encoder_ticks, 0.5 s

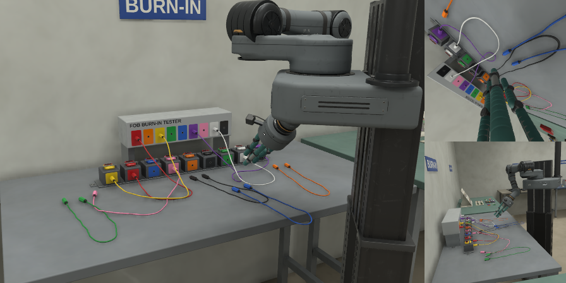R joints 12 119 84 130 -41 -67 66, 245 -324 115, 52 -51 -69, -49 48 -73, 28. Torso joints 938. Base. Camera 113 973 526, 19 -95 -26, -98 -20 0
2182,3404,3006,3528,1576,1284,2802,28,938,0,0,2048

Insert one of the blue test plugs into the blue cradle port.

2241,3535,3174,3394,1434,1404,2662,28,938,0,0,2048
